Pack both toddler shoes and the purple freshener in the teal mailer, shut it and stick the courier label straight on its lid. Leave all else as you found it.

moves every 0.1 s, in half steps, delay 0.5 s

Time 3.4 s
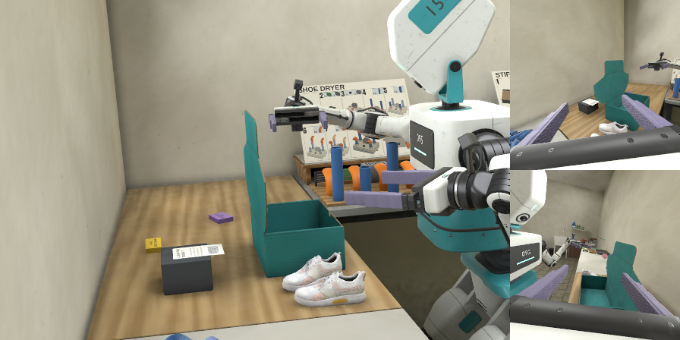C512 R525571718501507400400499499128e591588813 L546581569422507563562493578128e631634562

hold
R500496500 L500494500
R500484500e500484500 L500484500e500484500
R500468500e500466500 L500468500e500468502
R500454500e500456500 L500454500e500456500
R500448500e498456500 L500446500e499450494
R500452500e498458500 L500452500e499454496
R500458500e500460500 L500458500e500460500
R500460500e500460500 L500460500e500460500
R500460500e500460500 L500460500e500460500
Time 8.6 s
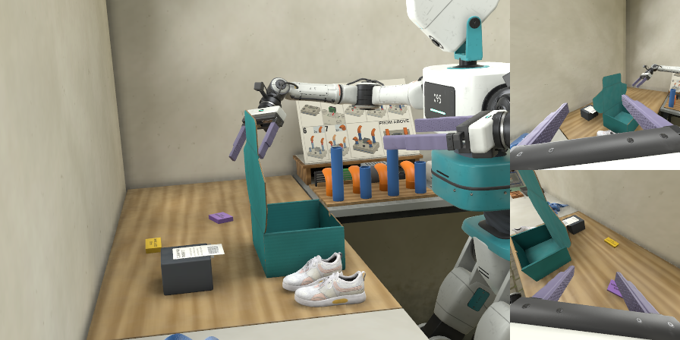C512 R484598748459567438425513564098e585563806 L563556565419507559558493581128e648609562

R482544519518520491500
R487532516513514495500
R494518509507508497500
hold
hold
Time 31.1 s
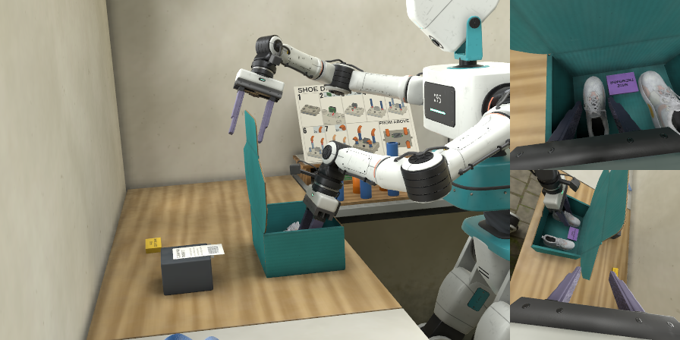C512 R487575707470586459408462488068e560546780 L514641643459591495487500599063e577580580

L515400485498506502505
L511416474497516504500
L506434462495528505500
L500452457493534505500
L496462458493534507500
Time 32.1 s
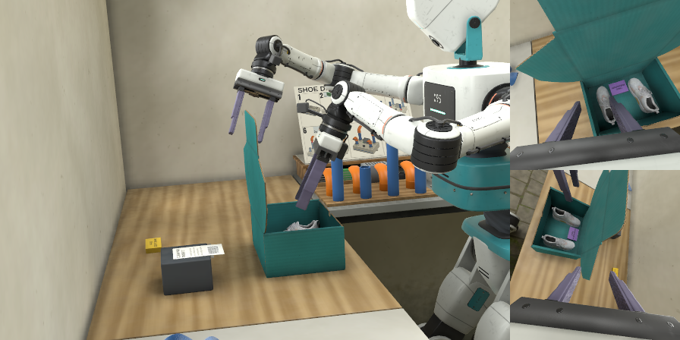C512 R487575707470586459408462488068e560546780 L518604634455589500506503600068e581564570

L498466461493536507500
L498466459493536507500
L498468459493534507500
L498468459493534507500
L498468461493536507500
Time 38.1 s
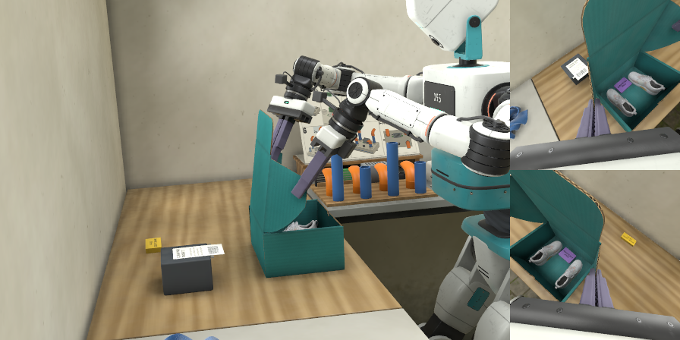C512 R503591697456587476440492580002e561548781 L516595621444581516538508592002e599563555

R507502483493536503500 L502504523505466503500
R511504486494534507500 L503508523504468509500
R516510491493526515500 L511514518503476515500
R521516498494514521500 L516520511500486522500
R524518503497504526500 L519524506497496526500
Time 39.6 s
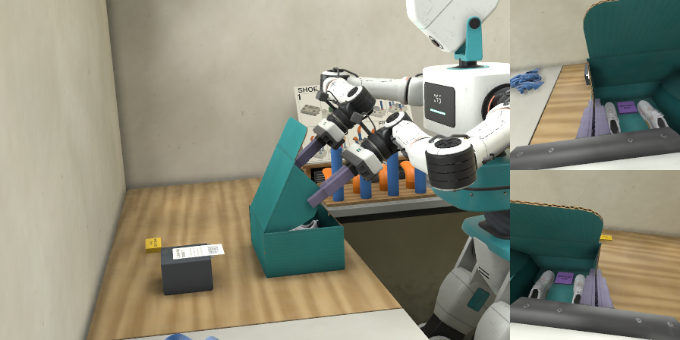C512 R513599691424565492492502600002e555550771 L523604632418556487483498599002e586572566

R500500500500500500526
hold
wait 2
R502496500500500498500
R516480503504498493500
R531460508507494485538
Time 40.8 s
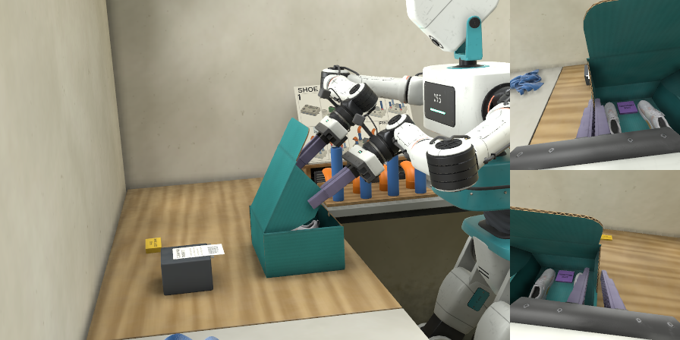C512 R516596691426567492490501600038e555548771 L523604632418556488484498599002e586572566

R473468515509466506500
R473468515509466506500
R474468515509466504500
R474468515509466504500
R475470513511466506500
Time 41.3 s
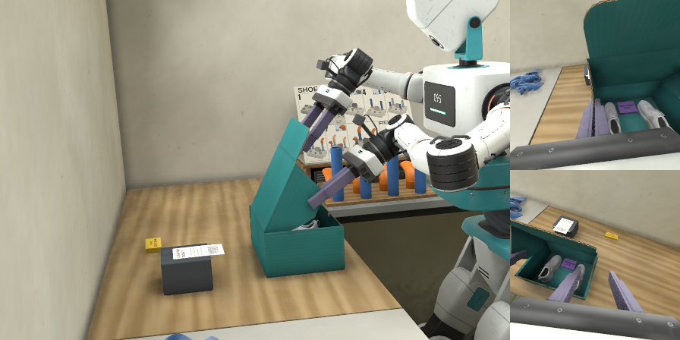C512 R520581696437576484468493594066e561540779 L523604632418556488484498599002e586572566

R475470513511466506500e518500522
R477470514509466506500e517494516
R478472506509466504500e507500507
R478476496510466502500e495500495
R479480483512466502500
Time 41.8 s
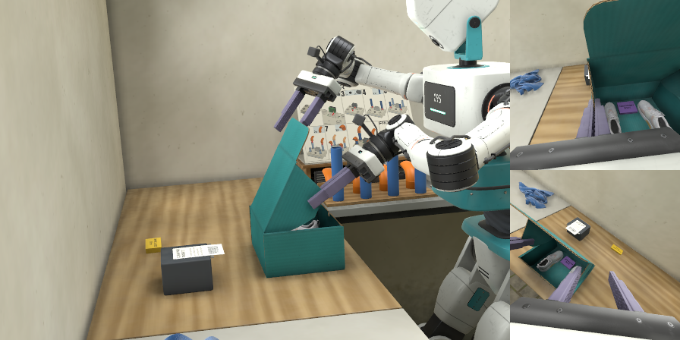C512 R513572700441575471440483578066e568541790 L523604632418556488484498599002e586572566

R480482476512466502500
R483484472512466500500
R484486470513466498500
R482486468512466500500
R482486470510466500500
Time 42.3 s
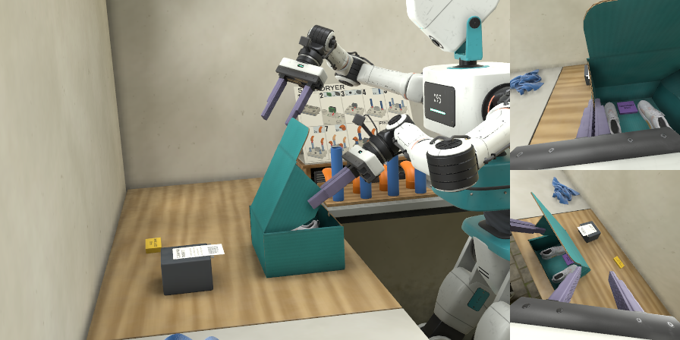C512 R507565701450577460419474553066e570541792 L523604632418556487484498599002e586572566

R482486470510468500500
R485486464512468500500
R493488444512468500500
R501492425510472500500
R514498409506482499500
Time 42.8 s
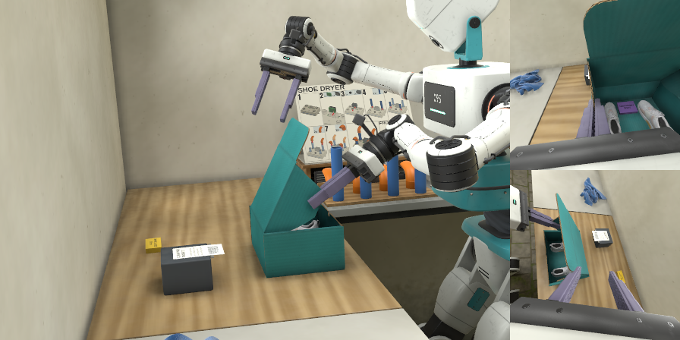C512 R502560693464582455407471520066e563539782 L523604632418556487484498599002e586572566

R524502403502492498500
R528506400
R528506404
R524506421
R518504442
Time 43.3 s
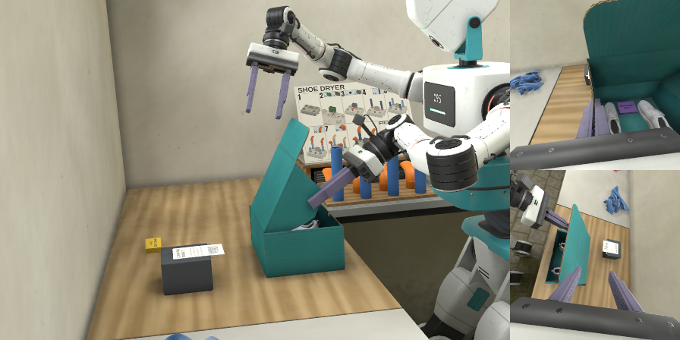C512 R500557678479587455405471490066e556534764 L523604632418556487484498599002e586572566

R520508471500500500500
R526514495
R527520506499500494500
R525524505500500490500
R528532504503500486500
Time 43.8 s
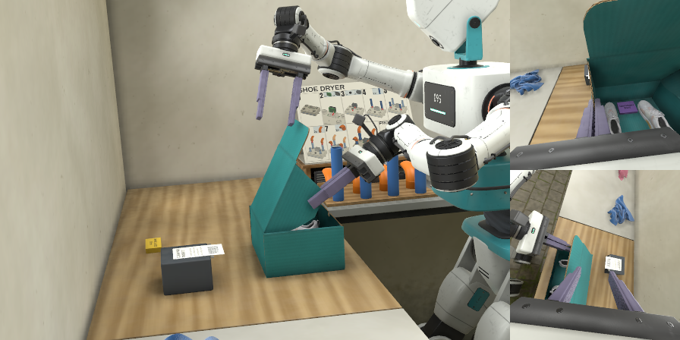C512 R507559653480587455405472488066e553531745 L523604632418556488484498599002e586572566

R528542504503500484500
R524552503504500482500 L500500500
R518560502504498482500e493524503
R510564500504498482500
R500560500503500484500
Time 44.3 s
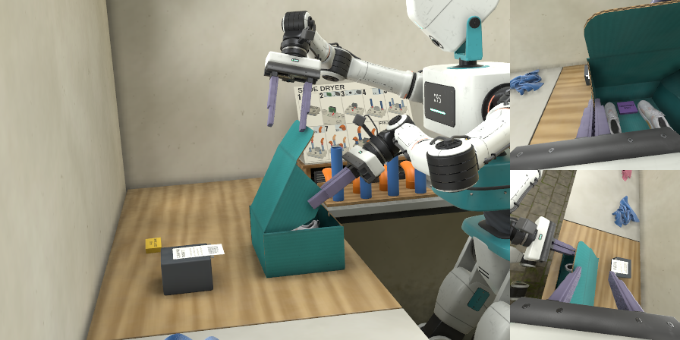C512 R514563652484588455403477488065e553533745 L523604632417555487484498599002e586572566

R492556498503502484500
R486550497503502486500
R482540496502500492500
R480534496501500496500
R480526498
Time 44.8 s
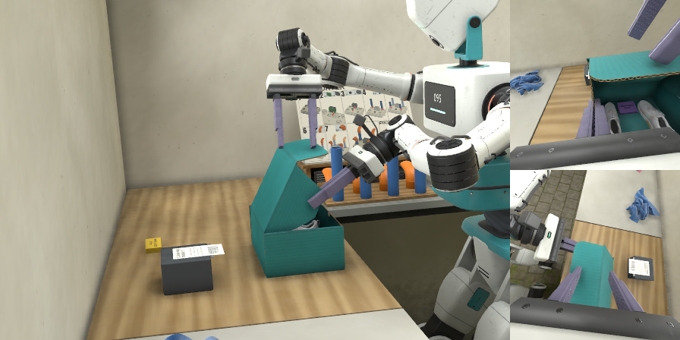C512 R519576652500590457401494487066e551538746 L523604632418555487484498599002e586572566

R482522498
hold
hold
hold
R496504499500500502484 L500500500500500498526
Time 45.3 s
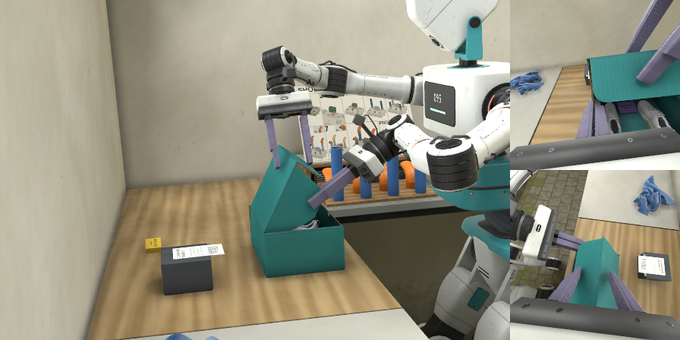C512 R516586652509591459401504488066e549544741 L523604632418555487484498599002e586572566

hold
hold
hold
hold
hold
hold
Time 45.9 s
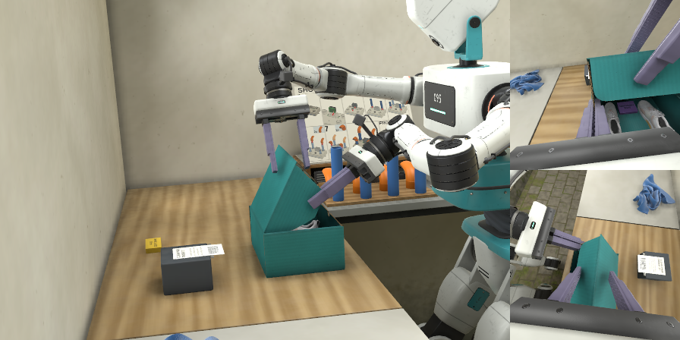C512 R515588652509591459401504487066e549545740 L523604632418555487484498599002e586572566

hold
L512504502502500492500
L524506505503500484500
L534506505505500476500
L542510504504500470508
L547508499502502468500e499478496
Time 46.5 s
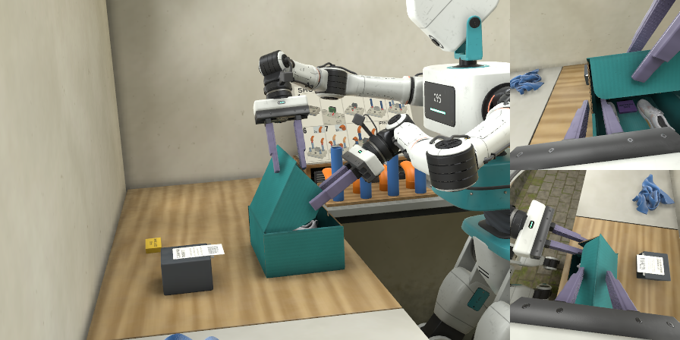C512 R514588652508591458401503488052e549546741 L523604632418556487484498599028e586572566

R500504500 L544502486500506469500
R502508502499498504500 L530492453492514480500
R507514504500496512500 L515482424486520491500
R518524504498496518500 L505480415483524494500
R524530505497498524500 L495482424483526494500
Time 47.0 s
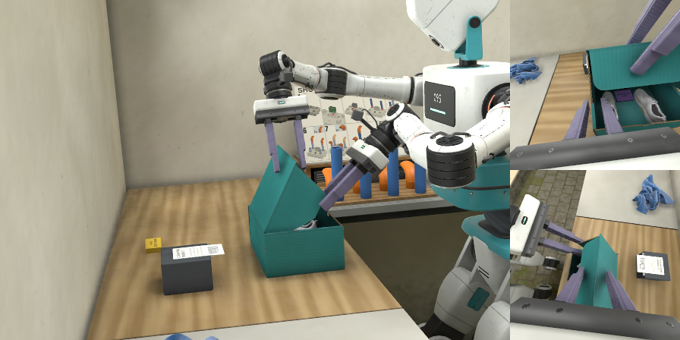C512 R514588652508591458401503488052e549546741 L530606633429569489484498599028e586570566

R527538507496500528500 L480488445480526496500
R529542508496500530500 L468494465480526496500
R527546507496500530500 L456500483480526496500
R525546507496500530500 L451504492480526496500
R521548506496500528500 L447506498480528496500
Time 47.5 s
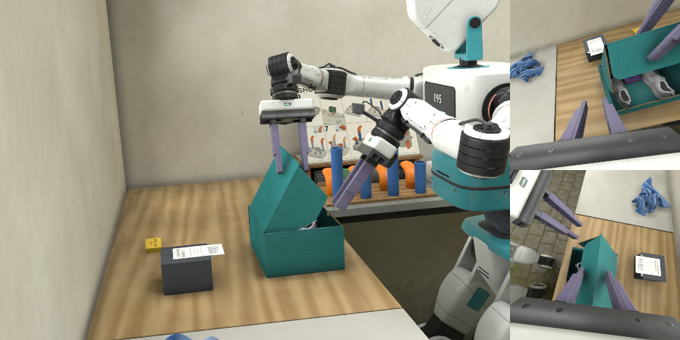C512 R516590652501590457401495486051e549547746 L537603619439579491498510600036e600564554

R517548506496500528500 L447506500480528496500
R513546505497500526500 L449504500480526498500
R514540503498500520500 L449504498480526498500
R512530502500500502500e500508500 L447506500480526496500e475492513
R512524502503500484516 L447506501480526496500
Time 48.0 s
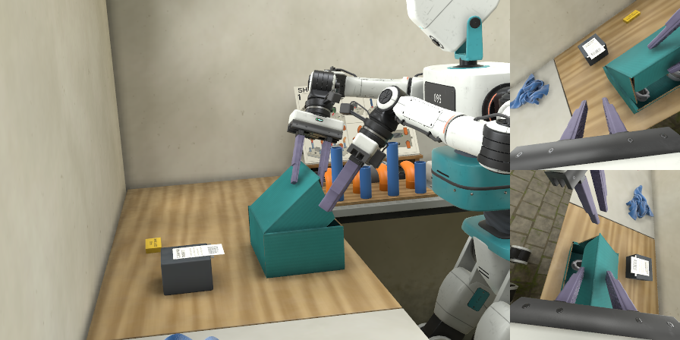C512 R524599653475585453407465487052e551549759 L528602610440580492524527593036e605562551

R512516502506500473500 L446506503480528498500
R512516502507500465500 L445510507482528498500
R512514502506500462500 L442512513482526496500
R512514502506500462500 L439514518480526496500
R510514502508500463500 L436516524480526498500
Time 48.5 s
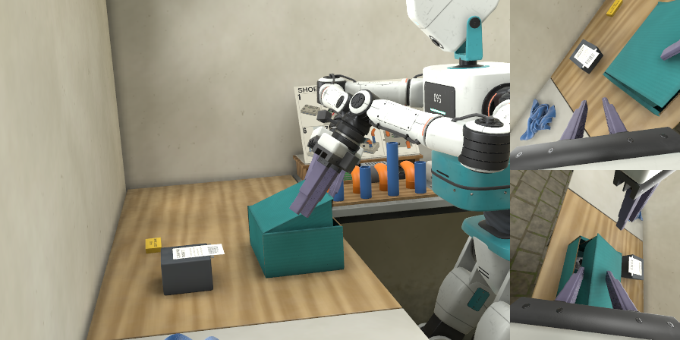C512 R528610654459577451415448488052e552553762 L514603610441581492547542578036e597561556

R508514500508500463500 L436516526482526498500
R504514499504500468500 L435518530482528496500
R502514498503500474500 L432520533480528496500
R500516500502500482500 L432520535480526498500
R500514500502500490500 L436520532482524498500
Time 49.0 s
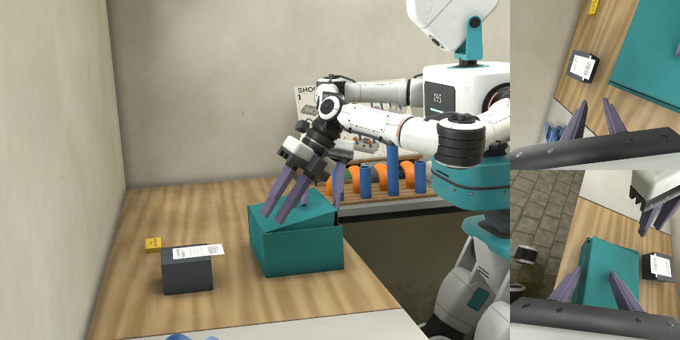C512 R531613655485588455404476486068e551554760 L498606613443581493566552554036e587561563

R500510500 L448516524486520499500
R500508500 L462512519490516500500
L480506510
hold
hold
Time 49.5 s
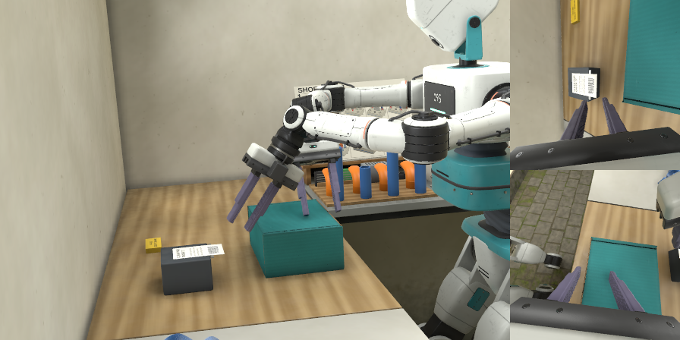C512 R532617655510590458401504486068e550559754 L480611622444582492579557525036e575561578

R496484511500500500460 L500522502
R487462526500500500460 L497544504
R462454547496500501460 L489548504
R442464566493500503500 L484542501
R430472574493500505464 L482538498
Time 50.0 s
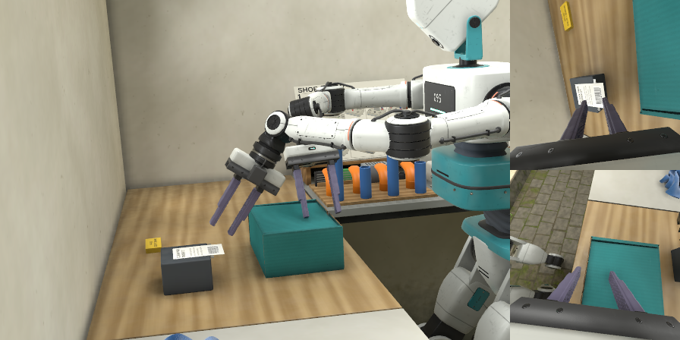C512 R532618655510590459401505486068e549559754 L472614626443582492581557511036e570561586

R428474573493500505500 L482528496
R430474574493500507500 L487504495
R432476572493500507500 L490482498
R443480558495500505500 L492472500
R459486541497500504500 L494474501
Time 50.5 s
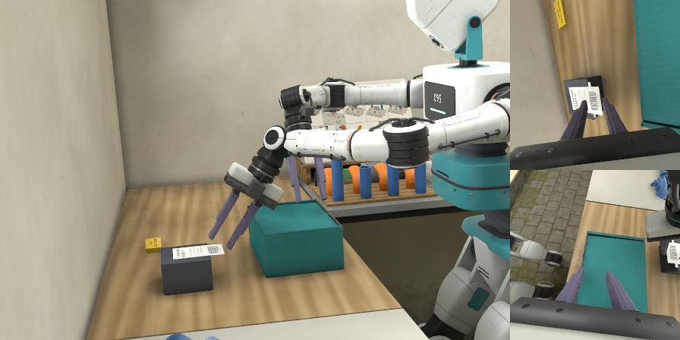C512 R525610665509590456401503486041e551557762 L470623627443582492581557512036e569565588

R477494522 L494484501
hold
hold
L500500500500500500464
hold
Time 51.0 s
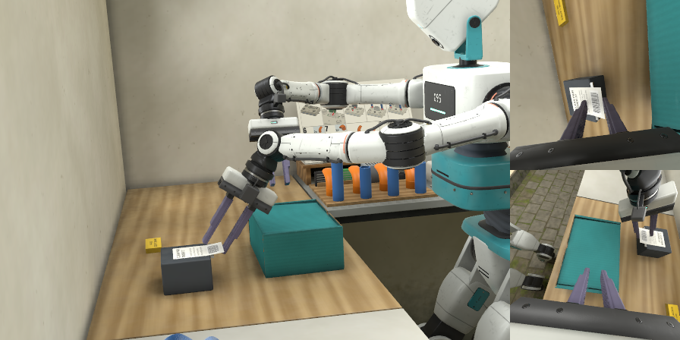C512 R507603684505587450401497485027e555557771 L466623626443582492581557511037e568565591

hold
hold
L496504499
hold
hold
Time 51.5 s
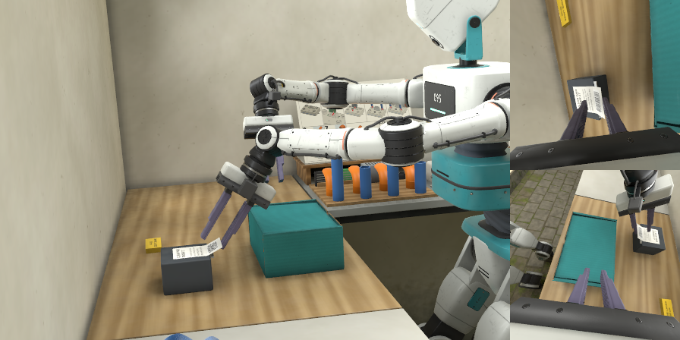C512 R504602687504587450401496486027e555557772 L466621626443582492581557511036e568564592

hold
hold
hold
hold
R498500500
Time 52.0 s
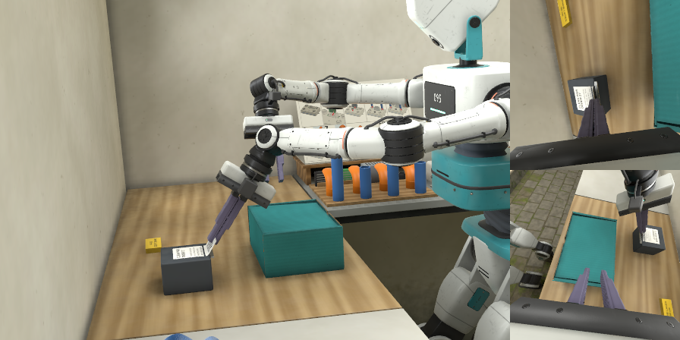C512 R504602687504587450401496486027e555557772 L466621626443582492581557512000e568564592

hold
hold
L490484498
L482462496
L473440494
L474438497
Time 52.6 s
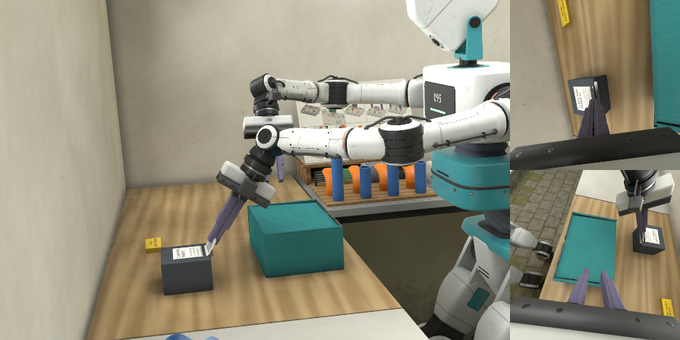C512 R504602687504587450401496486027e555557772 L466621626443582492581557512000e568564592

L480424498
L489412502
L510410512
L533422527
L558452544
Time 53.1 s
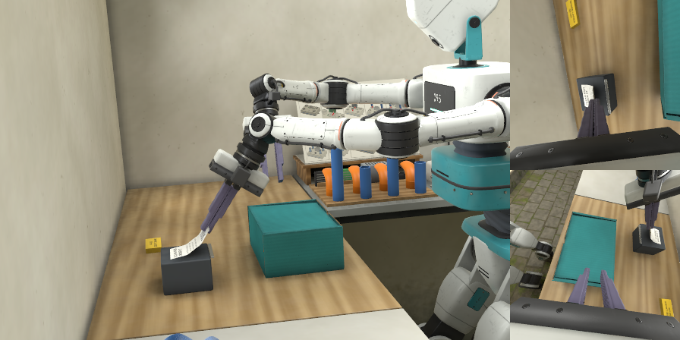C512 R504602687504587450401496486027e555557772 L462612625443582492581557511000e566561594

L578482559
L585498564
L587498566
L587498566
L587500564500498498500
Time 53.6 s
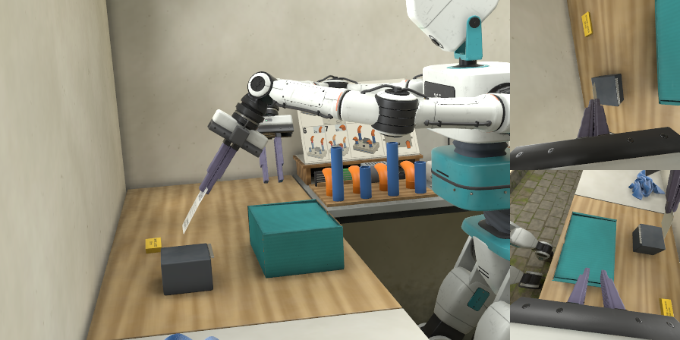C512 R504602687504587450401496486027e555557772 L465590629443582492581557511000e566550597

L587500564
L583500564
L567500552
L549500539
L526502522
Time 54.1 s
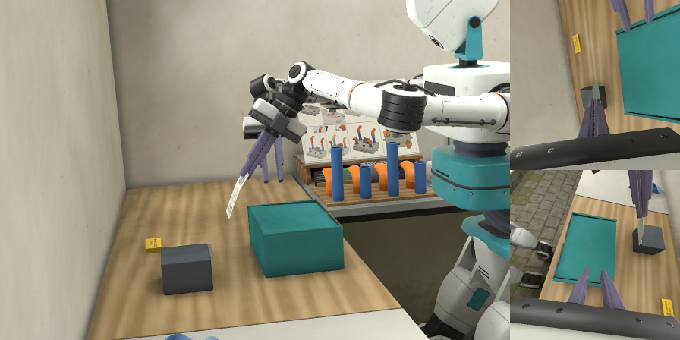C512 R504602687504587450401496486027e555557772 L488588647443581492581558511000e568548591

L509502508
hold
hold
L506520501
L512540502
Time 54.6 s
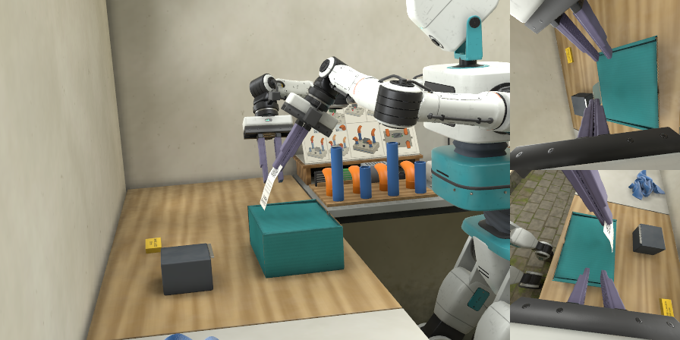C512 R504602687504587450401496486027e555557772 L506588660443582491581558512000e567546595

L520546504
L526544503
L532540504
L534542505
L530540504
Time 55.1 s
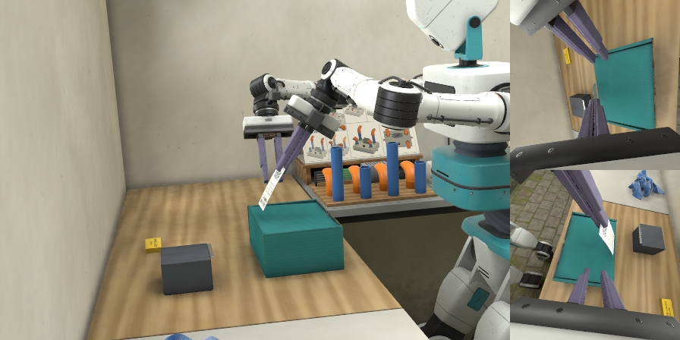C512 R504602687504587450401496486027e555557772 L508591660443582492581557512000e567546595

R501502496 L527540506
R505512476 L524540505
R509522453e491504476 L520538504
R514532429e486504460 L516534501
R515536413 L510530502
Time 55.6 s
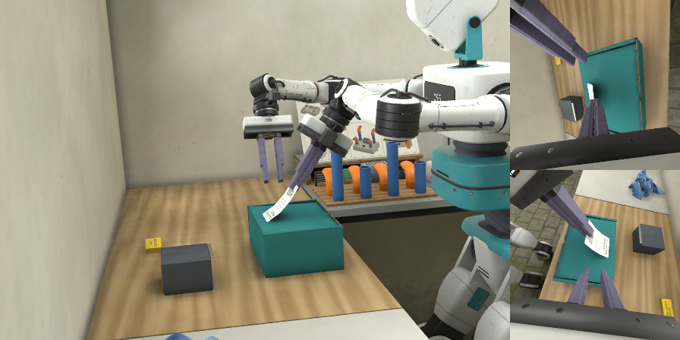C512 R504602687504587450401496486027e555557772 L515603662443582492581558512000e567552593

R514542421500500498500 L506518501
R510542441 L502506500
R507542465499500496500
R504536480499500496500
R502522492
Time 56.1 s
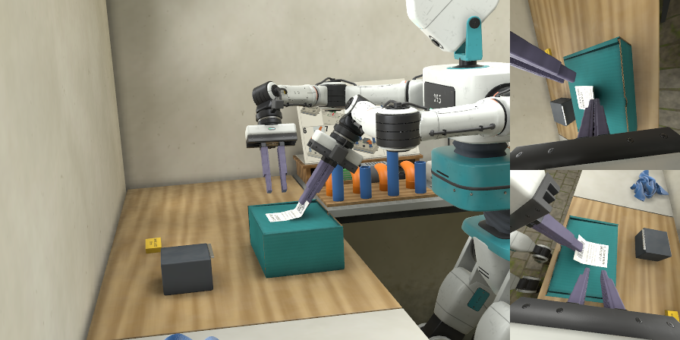C512 R506608675504587450401496485027e553558766 L521613662443582492581558512000e567557593

hold
R502514498501500506500
R502512498500500512500
R502512498498498508500
hold
